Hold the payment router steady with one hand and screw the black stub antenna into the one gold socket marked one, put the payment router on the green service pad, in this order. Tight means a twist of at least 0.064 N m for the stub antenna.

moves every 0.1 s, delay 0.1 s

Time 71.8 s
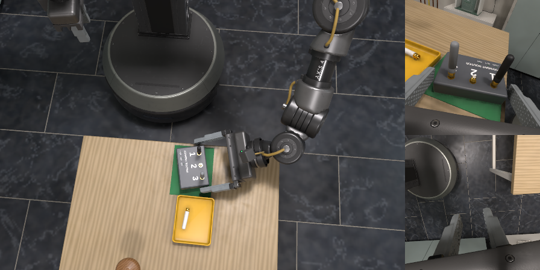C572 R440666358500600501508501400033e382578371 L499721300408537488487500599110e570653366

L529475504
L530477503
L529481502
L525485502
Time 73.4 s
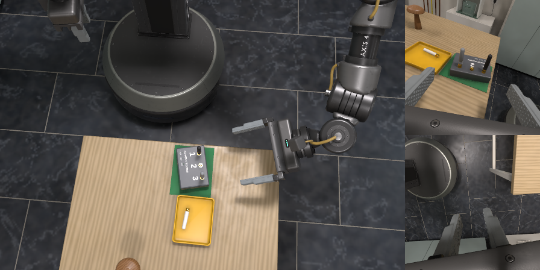C572 R440666358500600500508500400033e382578371 L520707302408537488487500599110e582643372

hold
hold
hold
hold
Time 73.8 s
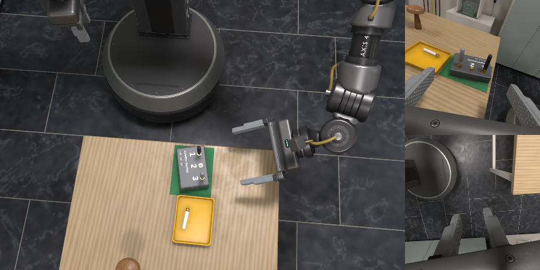C572 R440666358500600500508500400033e382578371 L520707302408537488487500599110e582643372

done
